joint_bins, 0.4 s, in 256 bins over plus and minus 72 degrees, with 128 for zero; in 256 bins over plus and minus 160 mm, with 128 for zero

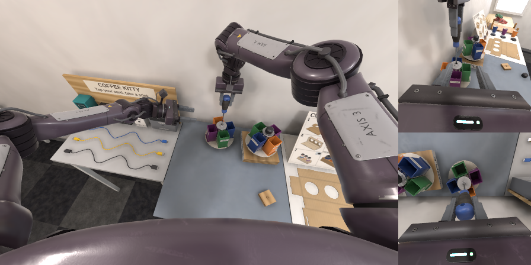R joints 99 4 -120 40 -78 29 133, 643 -128 305, -1 0 -100, 12 99 0, 33. L joints 78 41 -110 79 0 38 -112, 587 26 286, 13 -93 -34, -99 -14 1, 52. Torso joints 872. Base. Camera 129 1 792, 58 -1 -82, -1 -100 0

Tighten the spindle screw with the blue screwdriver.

135 129 116 139 137 137 96 0 128 128 128 129 128 128 128 121 130 128 128 128
